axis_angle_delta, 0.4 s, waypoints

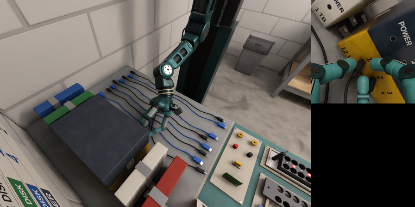R 531 54 51, 91 -1 -42, 21 -87 46, 23, tips 0 -20 153, 18 10 153, -17 10 152. Base. Camera 740 236 542, -53 -36 -77, -59 81 3

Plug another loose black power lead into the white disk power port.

position: -2.7 0.8 1.6; rotation: -0.15 0.16 0.98 3.6; gripper: 2.2; thumb: 0.0 0.1 0.0; index: -0.1 0.0 0.0; middle: 0.0 0.1 0.0
base: 0.0 0.0 0.0
